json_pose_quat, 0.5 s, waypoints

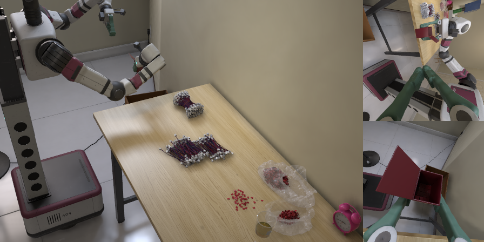R 501 -34 112, 3 66 -75, 100 -5 0, 38. L 438 178 212, -11 -87 -49, 9 -50 86, 0. Camera -149 -1597 1153, 39 67 -63, 88 -46 6
{"right": {"position": [0.501, -0.034, 0.112], "rotation": [0.242, -0.678, -0.646, -0.254], "gripper": 0.038}, "left": {"position": [0.438, 0.178, 0.212], "rotation": [0.501, 0.863, 0.011, -0.069], "gripper": 0.000}}

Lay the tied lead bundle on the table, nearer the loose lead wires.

{"right": {"position": [0.504, -0.152, 0.108], "rotation": [0.161, -0.836, -0.424, -0.310], "gripper": 0.034}, "left": {"rotation": [0.502, 0.862, 0.011, -0.070]}}
